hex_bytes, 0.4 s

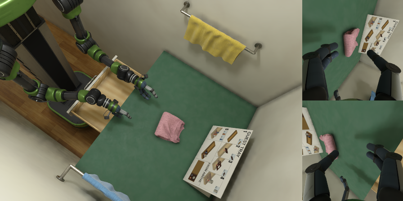R -57 1277 343, 58 77 -26, -71 63 31, 68, tips 0 -43 146, 12 42 147, -12 42 147. L 111 1232 464, 68 51 -53, 46 -86 -24, 70, tips 0 45 145, 12 -43 147, -12 -42 147. Base. Camera 2170, 8 94 33, 100 -9 0

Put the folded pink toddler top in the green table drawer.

7B260CA107DA8138137578008008008008008008008008007C87779A09C291078F70C800800800800800800800800800800800800
